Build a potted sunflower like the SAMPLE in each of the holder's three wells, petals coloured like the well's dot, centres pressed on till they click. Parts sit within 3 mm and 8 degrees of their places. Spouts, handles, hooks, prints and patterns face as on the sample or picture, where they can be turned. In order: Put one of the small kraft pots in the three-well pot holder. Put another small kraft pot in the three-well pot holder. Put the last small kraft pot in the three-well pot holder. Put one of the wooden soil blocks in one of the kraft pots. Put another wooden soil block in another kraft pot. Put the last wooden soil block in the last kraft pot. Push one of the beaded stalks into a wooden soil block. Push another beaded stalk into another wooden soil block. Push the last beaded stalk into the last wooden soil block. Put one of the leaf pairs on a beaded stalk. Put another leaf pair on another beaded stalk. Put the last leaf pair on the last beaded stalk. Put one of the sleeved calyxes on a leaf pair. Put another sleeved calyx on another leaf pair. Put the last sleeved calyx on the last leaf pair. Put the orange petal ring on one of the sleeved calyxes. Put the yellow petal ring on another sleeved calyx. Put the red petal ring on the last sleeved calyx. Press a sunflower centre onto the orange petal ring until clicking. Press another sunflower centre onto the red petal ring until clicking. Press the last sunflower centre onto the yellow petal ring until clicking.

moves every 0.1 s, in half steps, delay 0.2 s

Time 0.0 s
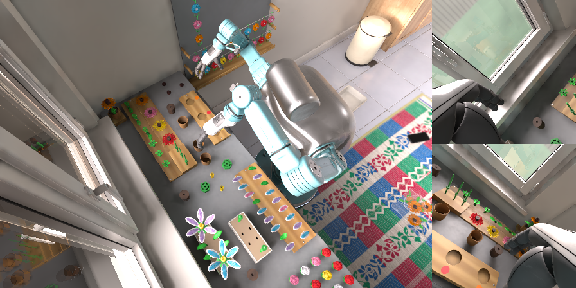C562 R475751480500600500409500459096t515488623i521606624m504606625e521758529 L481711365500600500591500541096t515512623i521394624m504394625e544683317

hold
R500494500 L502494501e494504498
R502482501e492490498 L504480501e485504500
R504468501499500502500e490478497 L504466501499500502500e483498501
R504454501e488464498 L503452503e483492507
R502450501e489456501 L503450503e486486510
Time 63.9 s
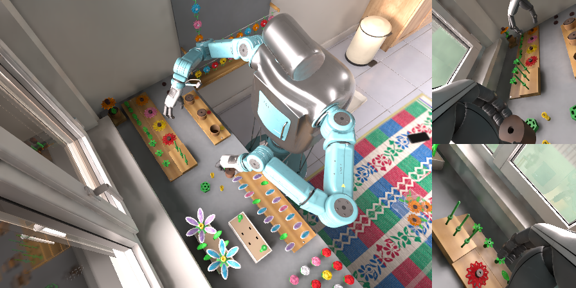C562 R434764432500600500434500425052t515513625i524580625m507581625e470746513 L493753357500600500595500469037t516480625i524428626m506429625e569711300

L478522608500508500500
L476524607502508501500
L477522605502508501500
L478522608500508500500e414514565
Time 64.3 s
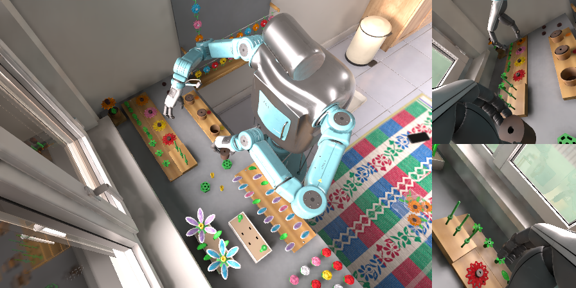C562 R434764432500600500434500425052t515513625i524580625m507581625e470746513 L488758380501600500593499464037t516480625i524428626m506429625e549714309

L476522607500506500500t500486497e419512574
L476524607499506502500e427518580
L477528605499506502500e434518583
L479538602502504501500
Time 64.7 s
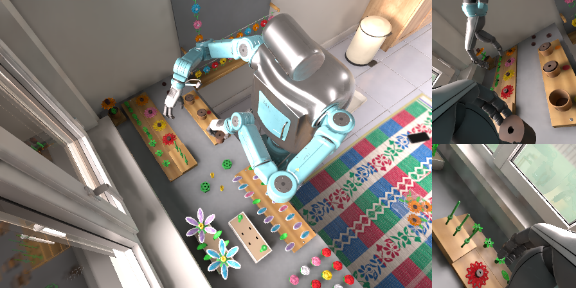C562 R434764432500600500434500425052t515513625i524580625m507581625e470746513 L483763403501600499591499459037t516480624i524428626m506428625e532718325

L479550595502504501500
L483566582e478572578
L486576564e500600567
L492572538e515596546
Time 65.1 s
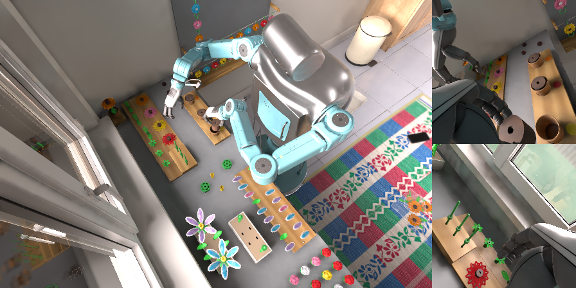C562 R434764432500600500434500425052t515513625i524580625m507581625e470746513 L479774423501600499590499457037t516480624i524428626m506428625e523726342

L497560516e521572526
L500534504e515540511
L500512500
hold
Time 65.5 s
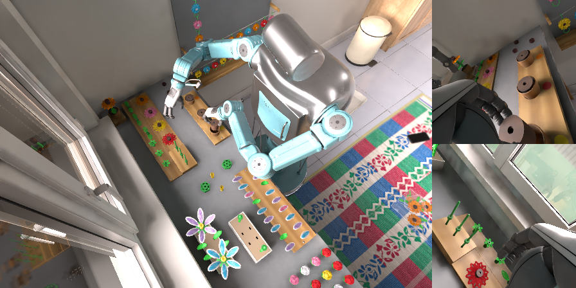C562 R434764432500600500434500425052t515513625i524580625m507581625e470746513 L478786429501600500590499457037t516480624i524428626m506428625e526742349

hold
L500504500
L497510501
L497520501e510522507
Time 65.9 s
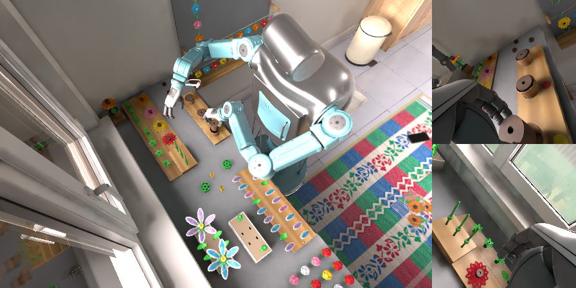C562 R434764432500600500434500425052t515513625i524580625m507581625e470746513 L478787429500600500590500457037t515480624i524428626m506428625e526742349

L500528500e518536510
L501536498e518532508
L500538500e515524506
L500534500e513522505
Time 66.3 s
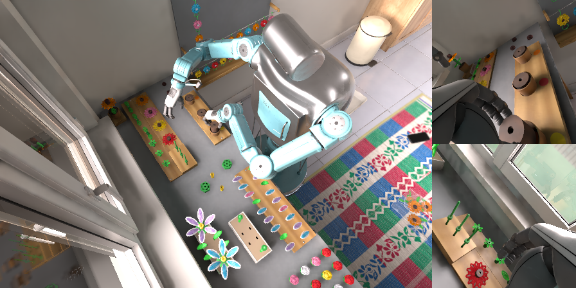C562 R434764432500600500434500425052t515513625i524580625m507581625e470746513 L478792429500600500590500457037t515480624i524428626m506428625e529748351

L500526500e513522505
L500514500
hold
hold
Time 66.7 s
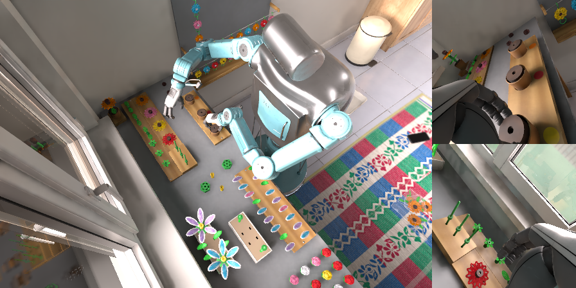C562 R434764432500600500434500425052t515513625i524580625m507581625e470746513 L478798429500600500590500457037t515480624i524428626m506428625e531752352

L500498500t500490498i499506499m501504499
Lt500497500i500502500m500501500
Lt500501500i500499500m500499500
Lt500501500i500499500m499499500
Lt500501500i500498500m500498500
Lt500502500i500497500m500497500
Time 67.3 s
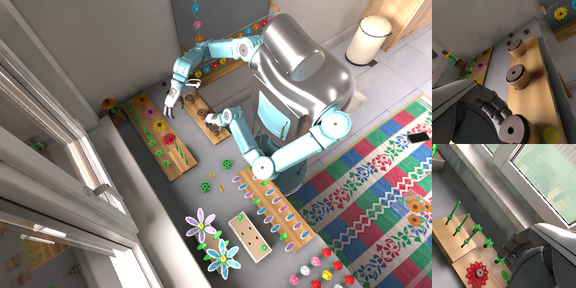C562 R434764432500600500434500425052t515513625i524580625m507581625e470746513 L478798429500600500590500457040t515482625i524427626m506427625e531752352

Lt500506500i500493500m500493500
Lt500504500m500494500
hold
Lt500495500i500505500m501504500
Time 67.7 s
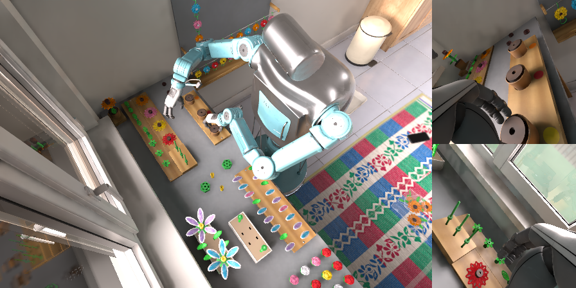C562 R434764432500600500434500425052t515513625i524580625m507581625e470746513 L478798429500600500590500457049t515486625i524422626m506422626e531752352

Lt500493500i500511500m501508500
L498502499i500506500m500505500
Lt500495500i500506500m500506500
Lt500496500
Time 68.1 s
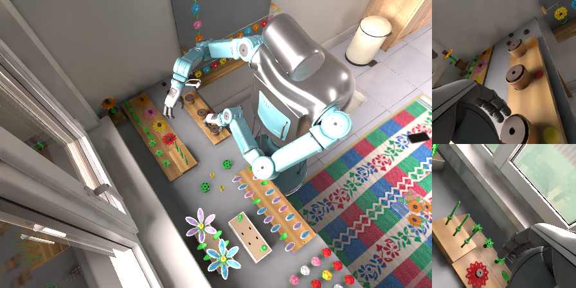C562 R434764432500600500434500425052t515513625i524580625m507581625e470746513 L478798429500600500590500457040t515482625i524427626m507426626e531752352

Lt500496500
Lt500498499i500502499m500500499
hold
Lt500497499i499504499m500502499
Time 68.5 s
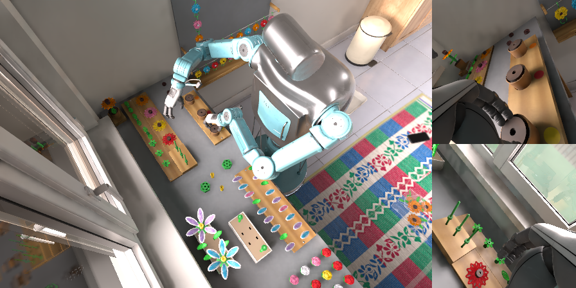C562 R434764432500600500434500425052t515513625i524580625m507581625e470746513 L477798429500600500590500457033t515478624i524431625m506430625e531752352

L502502501i499502500m500502500
L503502499
L505502498i500502500
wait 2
Li500500499
